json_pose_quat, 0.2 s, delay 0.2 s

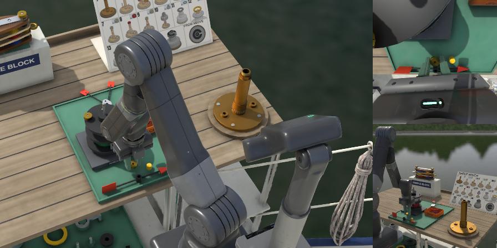R 450 49 48, 1 0 -100, 9 -100 0, 24. Base. Camera -601 515 1580, 56 -34 -76, -46 -89 6
{"arm": {"position": [0.450, 0.049, 0.048], "rotation": [0.001, -0.999, -0.044, -0.004], "gripper": 0.024}, "base": [0.000, 0.000, 0.000]}

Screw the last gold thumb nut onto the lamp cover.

{"arm": {"position": [0.464, 0.048, 0.136], "rotation": [-0.001, -0.912, -0.409, -0.002], "gripper": 0.000}}
